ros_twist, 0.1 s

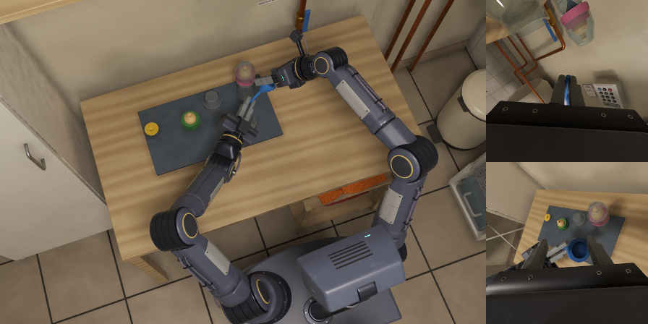R 606 -57 320, 41 58 -70, 41 -81 -43, 66. L 593 1 220, 75 -66 -4, 57 62 54, 7. Base. Camera -54 226 1659, 31 -10 -95, -33 -95 -1

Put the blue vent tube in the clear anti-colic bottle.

right_twist: {linear: {x: 0.029, y: 0.038, z: -0.061}, angular: {x: 0.00, y: 0.00, z: 0.00}}
right_gripper: {position: 0.066}
left_twist: {linear: {x: 0.004, y: 0.005, z: -0.102}, angular: {x: -1.27, y: 0.57, z: 0.45}}
left_gripper: {position: 0.000}
cmd_vel: {linear: {x: 0.000, y: 0.000}, angular: {z: 0.00}}
